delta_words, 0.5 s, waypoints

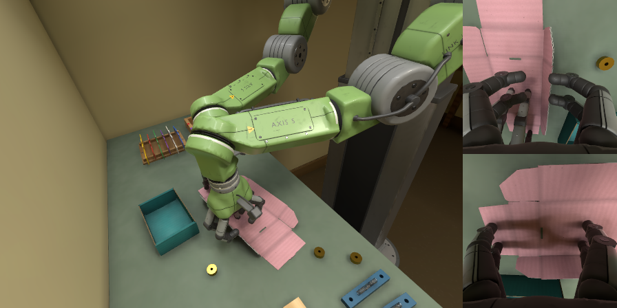R -77 478 455, -1 100 0, 62 0 -79, 126, tips 18 -74 147, 18 74 147, -18 74 147, -18 -74 147. L -42 456 336, 6 100 5, -78 8 -61, 30, tips 18 19 127, 18 -27 131, -18 -28 131, -18 21 127. Base. Camera 491, -7 59 80, 99 13 0

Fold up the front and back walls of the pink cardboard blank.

R right 1 down 15 away 4 tipaway 2 cw 1 tipleft 1 close 9t500506502i500484506m500496501r500503501 L right 19 up 18 away 14 tipnear 1 tipleft 1 open 9t500508503i500500500m500501500r500505503 B500500500
